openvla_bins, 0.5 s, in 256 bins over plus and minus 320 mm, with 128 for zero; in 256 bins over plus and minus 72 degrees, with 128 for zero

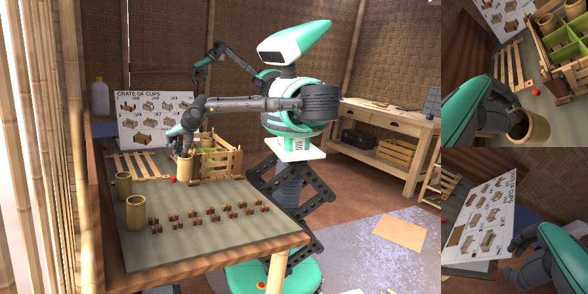R -117 -359 1572, -8 94 32, -99 -2 -16, 24, tips 15 27 124, 24 67 125, 6 66 126, -10 40 66, -21 39 60. L -132 31 982, -9 94 33, 63 31 -71, 0, tips 16 -44 123, 22 -56 123, 3 -56 126, -10 -40 66, -21 -39 59. Base. Camera 512, 8 -94 -32

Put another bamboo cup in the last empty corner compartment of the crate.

128 128 128 128 128 128 63 128 128 128 128 128 128 128 128 128 128 128 128 128 128 128 139 82 143 127 138 132 0 128 128 128 128 128 128 128 128 128 128 128 128 128 128 128 128 128 128
